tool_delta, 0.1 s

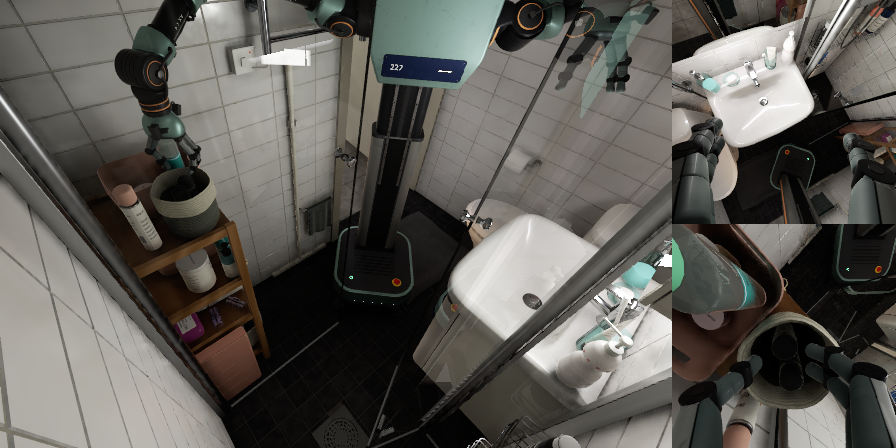R -378 503 663, 0 100 0, 100 0 -4, 47, tips 0 -33 146, 12 31 146, -12 31 146. L 569 268 699, 2 91 -42, -98 -7 -19, 126, tips 0 75 145, 12 -74 147, -12 -74 147. Camera 1637, 3 73 69, 100 -5 0

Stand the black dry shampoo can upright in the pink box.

R500500500500500500499t500500499i500501500m500501500 L500500500500500500500
